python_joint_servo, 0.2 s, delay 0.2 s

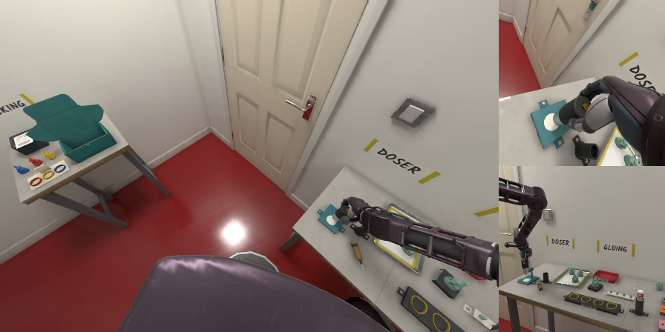R joints 70 62 -124 104 3 -35 101, 429 -277 140, 0 1 -100, 100 5 0, 32, tips 12 16 105, 20 61 106, 5 61 105, -9 35 47, -18 35 43. Torso joints 877. Base. Camera 117 17 785, 52 17 -84, 30 -95 0
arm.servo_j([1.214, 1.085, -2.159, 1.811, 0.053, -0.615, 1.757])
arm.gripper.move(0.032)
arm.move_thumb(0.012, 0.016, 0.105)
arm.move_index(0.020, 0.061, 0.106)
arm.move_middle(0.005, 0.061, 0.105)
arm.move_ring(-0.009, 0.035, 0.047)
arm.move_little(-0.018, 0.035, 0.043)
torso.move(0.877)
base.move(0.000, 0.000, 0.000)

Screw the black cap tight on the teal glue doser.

arm.servo_j([1.099, 0.907, -1.972, 1.827, 0.394, -1.309, 2.274])
arm.gripper.move(0.018)
arm.move_thumb(0.015, 0.038, 0.099)
arm.move_index(0.018, 0.050, 0.103)
arm.move_middle(0.005, 0.051, 0.102)
arm.move_little(-0.018, 0.034, 0.044)
torso.move(0.878)
